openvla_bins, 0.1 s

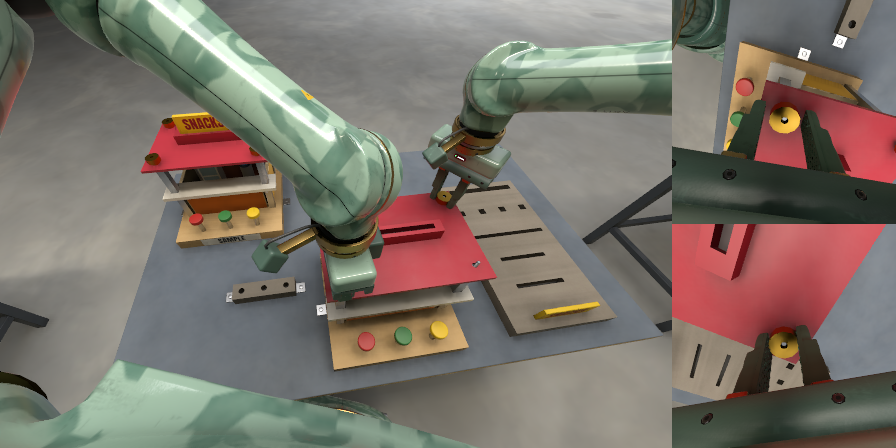R 205 -52 488, 0 60 80, -73 -55 41, 25. L 8 83 385, -1 59 80, -20 -79 58, 37. Base. Camera 585, 0 -60 -80

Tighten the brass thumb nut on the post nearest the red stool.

128 128 128 128 128 128 29 128 128 128 128 128 128 85 128 128 128
